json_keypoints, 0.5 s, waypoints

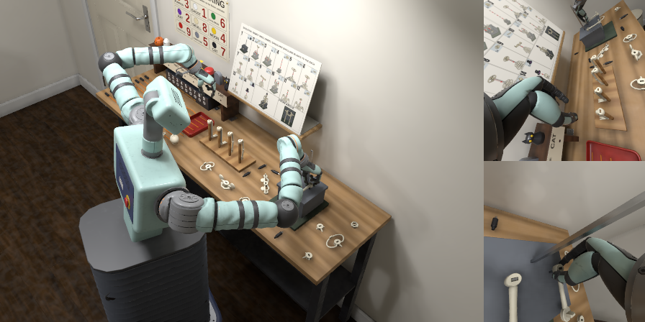R 604 -116 136, -4 -5 -100, 86 -51 -1, 6, tips 13 26 105, 13 52 106, 6 37 57. L 404 426 249, 0 -1 -100, -82 57 0, 14, tips 13 -21 105, 13 -58 106, 6 -37 62. Base. Camera -156 -1137 1409, 31 66 -68, 91 -41 1
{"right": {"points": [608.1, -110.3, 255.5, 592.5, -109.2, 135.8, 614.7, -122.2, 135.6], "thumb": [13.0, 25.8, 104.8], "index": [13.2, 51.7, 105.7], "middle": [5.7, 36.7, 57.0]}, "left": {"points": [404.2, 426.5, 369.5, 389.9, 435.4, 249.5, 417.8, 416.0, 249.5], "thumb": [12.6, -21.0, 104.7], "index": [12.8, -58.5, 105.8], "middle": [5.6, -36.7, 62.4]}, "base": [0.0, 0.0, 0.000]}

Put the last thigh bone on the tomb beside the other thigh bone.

{"right": {"points": [607.9, -111.6, 246.3, 595.1, -111.1, 126.6, 612.4, -121.2, 126.4], "thumb": [13.6, 30.8, 103.8], "index": [13.9, 46.7, 104.4], "middle": [5.7, 36.7, 57.1]}, "left": {"points": [403.9, 426.1, 369.8, 389.8, 435.0, 249.8, 417.5, 415.6, 249.8], "thumb": [12.8, -21.2, 104.7], "index": [12.8, -58.4, 105.7], "middle": [5.6, -36.8, 62.5]}}
